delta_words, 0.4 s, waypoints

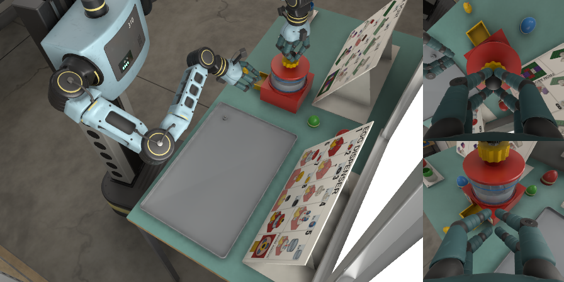R 73 945 863, 74 64 18, 24 0 -97, 4, tips 19 -10 131, 19 10 131, -19 9 131, -19 -9 131. L 195 864 890, 0 100 0, 90 0 43, 1, tips 19 8 131, 19 -9 131, -19 -8 131, -19 8 131. Base. Camera 1061, -6 83 55, 100 7 0

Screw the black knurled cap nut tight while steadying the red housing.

R right 0 open 1t500500500i500500501m500501501r500499501 L left 1 away 1 cw 45 close 1t499495498i500509496m500506497r500492497 B500500500
